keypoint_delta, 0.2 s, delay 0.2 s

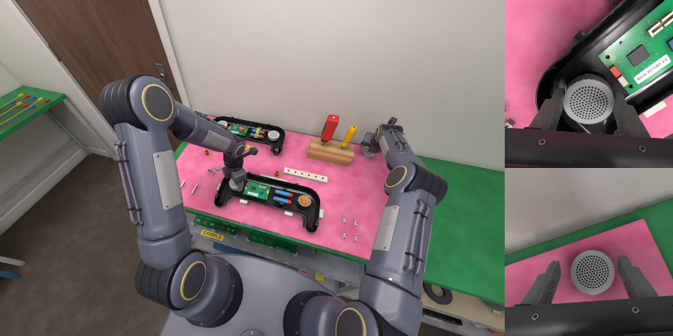R 560 661 626, 30 82 48, 85 0 -52, 69. L -67 670 433, 0 100 0, 48 0 -88, 57. Base. Camera 716, 0 80 61, 100 0 0

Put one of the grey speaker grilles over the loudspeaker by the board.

R502509499 L501507499494500510504500492
